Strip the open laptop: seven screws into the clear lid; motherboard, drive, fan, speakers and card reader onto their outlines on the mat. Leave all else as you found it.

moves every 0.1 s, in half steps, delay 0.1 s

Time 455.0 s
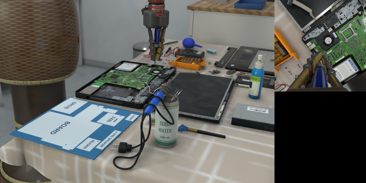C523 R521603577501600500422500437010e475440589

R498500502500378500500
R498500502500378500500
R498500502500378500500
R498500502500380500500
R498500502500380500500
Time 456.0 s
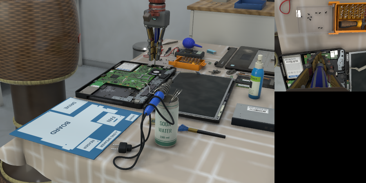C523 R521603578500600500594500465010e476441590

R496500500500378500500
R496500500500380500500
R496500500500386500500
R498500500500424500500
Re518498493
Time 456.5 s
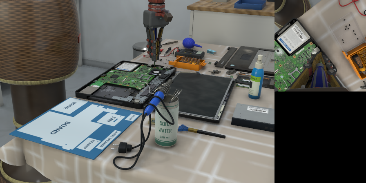C523 R520603578500600499580501560010e476440590

hold
hold
Re510502495
hold
hold
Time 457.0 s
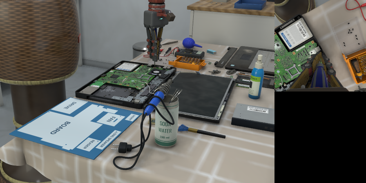C523 R521603578500600499577501564010e477440590

hold
R496496502
R498494502500506500500
R498494500500546498500
R500494500500590498500
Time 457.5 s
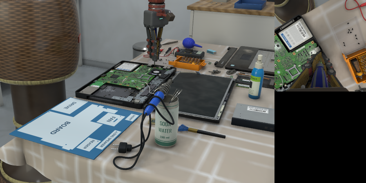C523 R521603578500600499583500555010e477439590

R498496500500614500500
R500496500500618500500
R500496500500618500500
R500496498500620500500
R500496498500620500500
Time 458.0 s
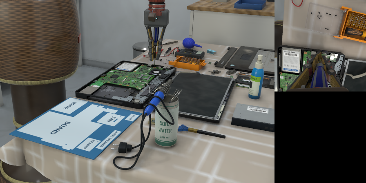C523 R521603578500600500595500468010e477439590

R498498498500620500500
R498496500500620500500
R498496500500620500500
R498496498498620500500
R498498498498620500500
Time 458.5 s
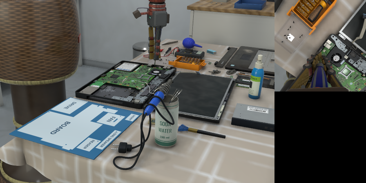C523 R521603578500600500519500402010e477439589

R498498500500620500500
R498496500500620500500
R496496498500620500500
R496496500498620498500
R496496500498620498500
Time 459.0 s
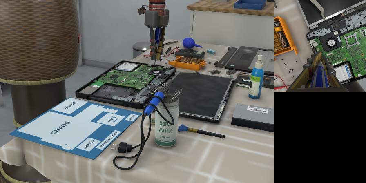C523 R521603577500600500425500434010e476440589

R496496502500620500500
R496498502500618500500
R496498502500618500500
R498496502500620500500
R498496502500620500500
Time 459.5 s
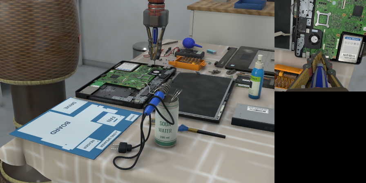C523 R520603577500600500409500542010e476439589

R498498502498620500500
R498498502498612500500
R498498502500574498500
R498500502500530498500
R496500500500506500500
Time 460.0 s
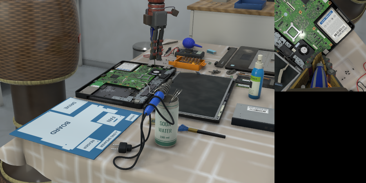C523 R520603578500600500461500592010e476440589

R498500500500492500500
R498500500500454500500
R498500500500410500500
R498500498500386500500
R500500498500380500500
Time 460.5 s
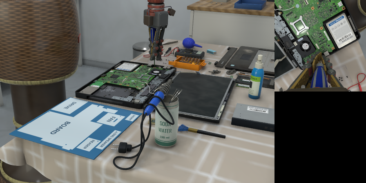C523 R520603578500600500429500570010e476440589

R500500498500378500500
R500500500500378500500
R498500500500378500500
R498500500500378500500
R498500500502378500500
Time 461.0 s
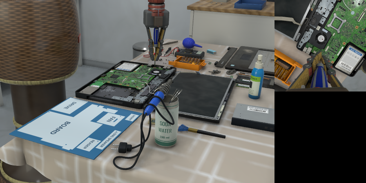C523 R521603577500600499403500474010e476440589

R500500500500378502500
R500500502500378500500
R498500502500378500500
R498500502500380500500
R498500502500380500500
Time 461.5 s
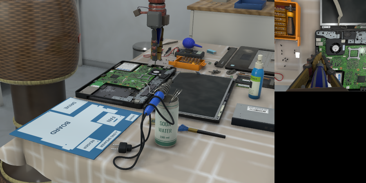C523 R521603577500600500485500401010e476440589

R496500502500378500500
R496500502500378500500
R496500502500378502500
R496500502500378502500
R496500502500378500500
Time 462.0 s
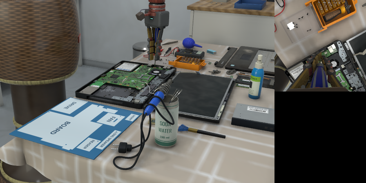C523 R521603578500600500571500430010e477440589

R496500502500378500500
R496500502500378500500
R496500500500380500500
R496500500500380500500
R496500500500386500500
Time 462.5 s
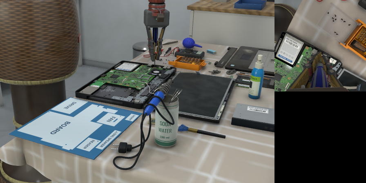C523 R521603578500600500597500526010e477440590

R496500500500424500500
hold
hold
R496500500500498500500
hold
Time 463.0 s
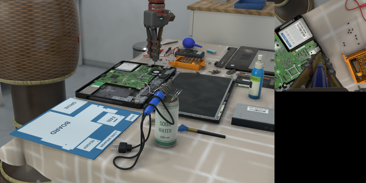C523 R521603578500600500576500564010e476440590

hold
hold
R496496502
R496494502500508500500
R498494500500544500500
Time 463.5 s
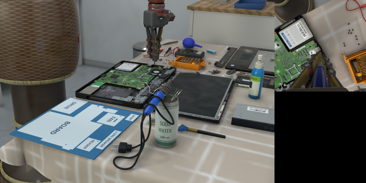C523 R520603578500600500576500565010e476440590

R500494500500582500500
R502496500500604500500
R500496500500610500500
R500496500500610500500
R498496500498610500500
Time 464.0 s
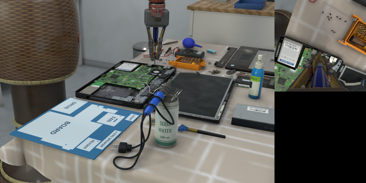C523 R521603578500600500600500494010e476440590

R500496500498610500500
R498498500500610500500
R500498498500610500500
R498498498500612500500
R498496498500612500500
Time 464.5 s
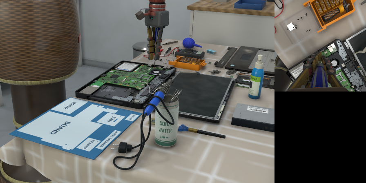C523 R521603578500600500552500415010e476440590

R496496500500610500500
R496496500498610500500
R498496498498610500500
R498496498500610500500
R498496500500610498500
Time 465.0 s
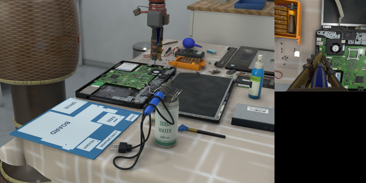C523 R521603577500600500459499409010e476440589

R496498500500610498500
R496496500500610500500
R496496500500612500500
R498496502498612500500
R498498502498610500500
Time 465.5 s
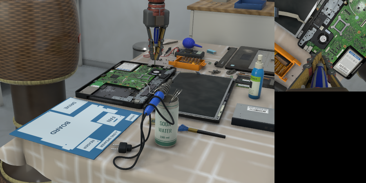C523 R520603577500600500402500482010e476440589

R498496502500610500500
R498496502500610500500
R496496502500610500500
R498498502498610500500
R498498502498604498500
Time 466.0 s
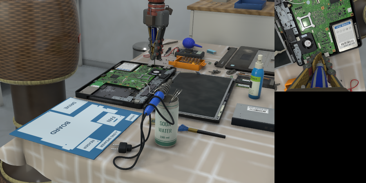C523 R520603578500600500436500577010e476440589

R498498502500568498500
R498498500500528500500
R498500500
R498500500500492500500
R498498500500454500500
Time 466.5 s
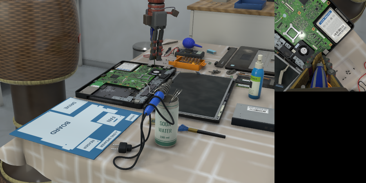C523 R520603578500600500460500592010e476440590

R498498500500412500500
R498498500500386500500
R498498500502380500500
R498498498502380500500
R500498498500380500500
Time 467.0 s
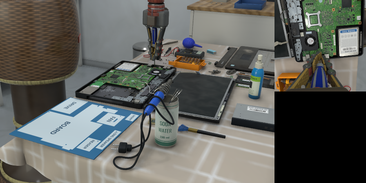C523 R520603577500600500403500525010e476440589

R500498500500380500500
R500498500500388500500
R500498500500426500500
hold
hold
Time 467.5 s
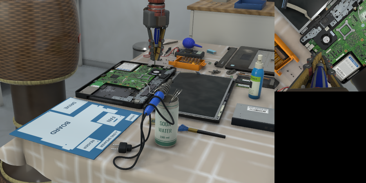C523 R521603577500600500412500453010e476440589

hold
R500498500500454500500
R500498500500406500500
R500498500500382500500
R500498502500382500500
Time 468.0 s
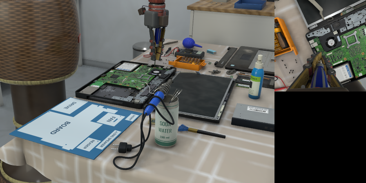C523 R521603577500600500438500422010e476440589

R500498502500380500500
R500498502500380500500
R498498502502380500500
R498498502502388500500
R498498502500426500500
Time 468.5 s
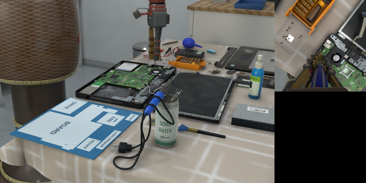C523 R521603578500600500536500407010e476440590

hold
R498498500500494500500
hold
hold
hold
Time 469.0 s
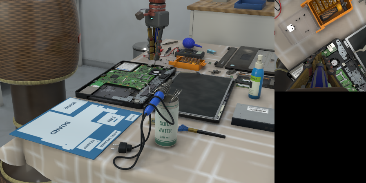C523 R521603578500600500557500418010e476440589

hold
R498498502500454500500
R498498502500408500500
R496498502500382500500
R496498502500380498500
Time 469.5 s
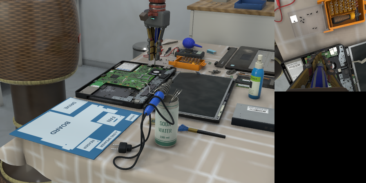C523 R521603578500600500590500455010e476440590

R496498502500380500500
R496498502500380500500
R498498500502380500500
R498498500502388500500
R498498500500428500500
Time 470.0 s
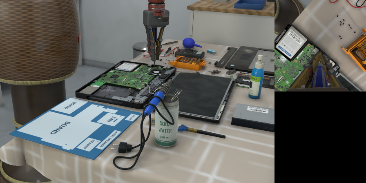C523 R521603578500600500584500554010e476440590

R498498500500470500500
hold
hold
hold
hold
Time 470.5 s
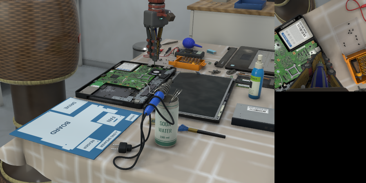C523 R521603578500600500576500565010e476440590

hold
R498496500
R498494500500508500500
R500494500500546500500
R500494500498590500500
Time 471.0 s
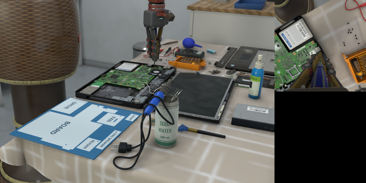C523 R520603578500600500579500561010e476440590

R500496500498614500500
R500496502498618498500
R500496500500620498500
R500496500500620500500
R500496498500620500500
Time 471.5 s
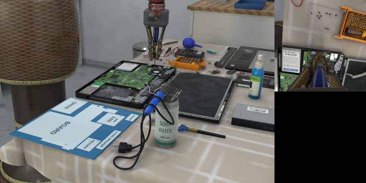C523 R521603578500600500591500458010e476440590

R500498498500620500500
R500496498500620500500
R498496498500620500500
R498496500500620500500
R498498500500620500500
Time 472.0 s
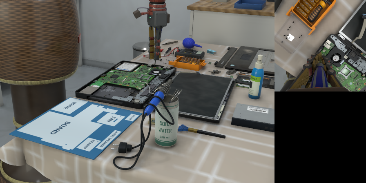C523 R521603577500600500519500402010e476440589

R498496500498618500500
R498496498498618500500
R496496500500620500500
R496498500500620500500
R496496500500620500500
